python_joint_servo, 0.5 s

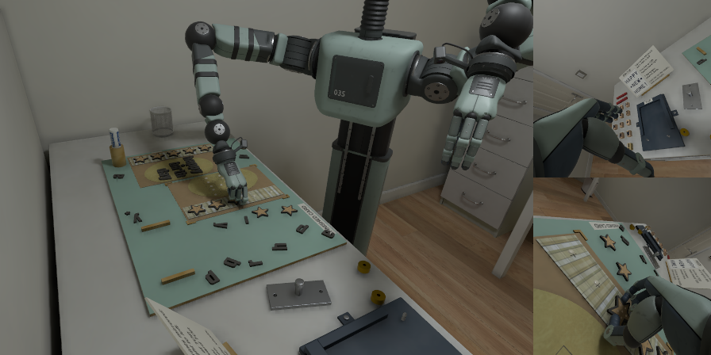R joints 110 52 32 114 10 -2 -100, 427 -187 12, 0 0 -100, 45 89 0, 15, tips 14 20 91, 14 57 92, 5 38 53, -8 35 47. L joints 153 52 53 104 70 -11 -40, 504 295 347, 0 0 -100, -100 0 0, 81, tips 13 10 103, 18 -89 104, 3 -89 105, -11 -90 102. Torso joints 745. Base. Camera 1115 298 584, -75 -43 -50, -52 85 5
right.servo_j([1.917, 0.908, 0.562, 1.988, 0.182, -0.036, -1.742])
right.gripper.move(0.015)
right.move_thumb(0.014, 0.020, 0.091)
right.move_index(0.014, 0.057, 0.092)
right.move_middle(0.005, 0.038, 0.053)
right.move_ring(-0.008, 0.035, 0.047)
left.servo_j([2.662, 0.902, 0.924, 1.824, 1.225, -0.191, -0.704])
left.gripper.move(0.081)
left.move_thumb(0.013, 0.010, 0.103)
left.move_index(0.018, -0.089, 0.104)
left.move_middle(0.003, -0.089, 0.105)
left.move_ring(-0.011, -0.090, 0.102)
torso.move(0.745)
base.move(0.000, 0.000, 0.000)

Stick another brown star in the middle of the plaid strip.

right.servo_j([1.929, 0.910, 0.562, 1.996, 0.189, -0.036, -1.737])
right.gripper.move(0.022)
right.move_thumb(0.014, 0.017, 0.091)
right.move_index(0.013, 0.063, 0.091)
